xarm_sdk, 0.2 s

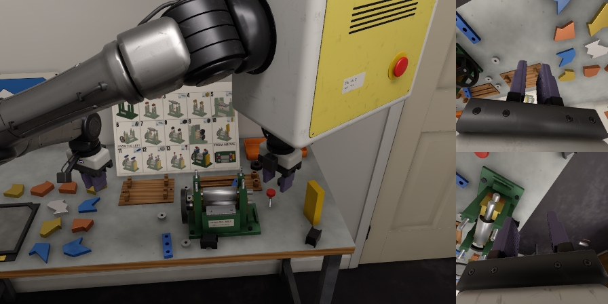R 130 -31 203, 1 0 -100, -99 -17 -1, 44. L 414 341 189, 0 -1 -100, 88 48 -1, 18. Base. Camera -422 521 830, 66 -48 -57, -59 -81 -1
right.set_servo_cartesian([130.0, -31.1, 202.5, -179.7, 0.1, -80.5])
right.set_gripper_position(394)
left.set_servo_cartesian([413.6, 340.7, 189.4, -179.7, 0.3, 118.7])
left.set_gripper_position(166)
base.move(0.0, 0.0, 0.0)

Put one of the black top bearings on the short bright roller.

right.set_servo_cartesian([89.6, -63.0, 180.6, -180.1, -0.2, -70.0])
left.set_servo_cartesian([413.7, 340.7, 189.4, -179.7, 0.3, 118.7])
base.move(0.0, -0.2, 0.0)
